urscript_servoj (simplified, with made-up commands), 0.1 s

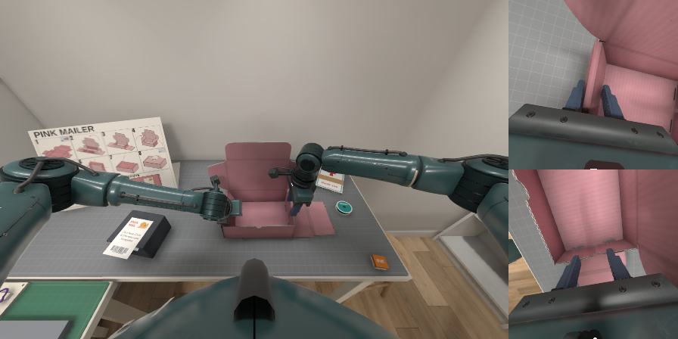R joints 79 37 -95 99 80 -76 -29, 457 -128 931, 2 8 -100, 100 4 2, 49. L joints 78 31 -112 110 36 -66 100, 465 90 889, 51 -5 -86, 1 -100 6, 32. Torso joints 472. Base. Head 0 42. Camera 111 0 1407, 74 0 -67, 0 -100 0
right: servoj([1.3732, 0.6392, -1.6577, 1.7196, 1.4037, -1.3190, -0.5093])
right: rq_move(142)
left: servoj([1.3659, 0.5426, -1.9483, 1.9268, 0.6324, -1.1587, 1.7426])
left: rq_move(180)
set_torso([0.472])
set_base([0.000, 0.000, 0.0000])
set_head([0.0009, 0.7345])

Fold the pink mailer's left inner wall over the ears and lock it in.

right: servoj([1.3578, 0.6351, -1.6692, 1.7090, 1.3933, -1.3071, -0.5112])
right: rq_move(141)
left: servoj([1.3372, 0.5083, -1.9731, 1.9274, 0.5225, -1.2236, 1.7962])
left: rq_move(181)
set_base([0.000, 0.000, 0.0002])
set_head([0.0006, 0.7329])
